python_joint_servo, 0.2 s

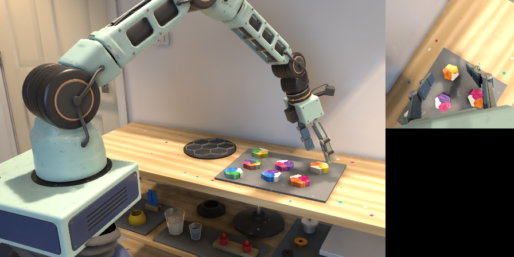R joints 24 57 -9 74 -2 28 24, 630 -373 69, 25 -29 -93, -76 -65 0, 96. Torso joints 406. Camera -521 -522 531, 85 41 -32, 42 -91 -5
arm.servo_j([0.411, 0.991, -0.155, 1.299, -0.035, 0.495, 0.421])
arm.gripper.move(0.096)
torso.move(0.406)

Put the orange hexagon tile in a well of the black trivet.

arm.servo_j([0.408, 1.025, -0.159, 1.291, -0.032, 0.472, 0.432])
arm.gripper.move(0.064)
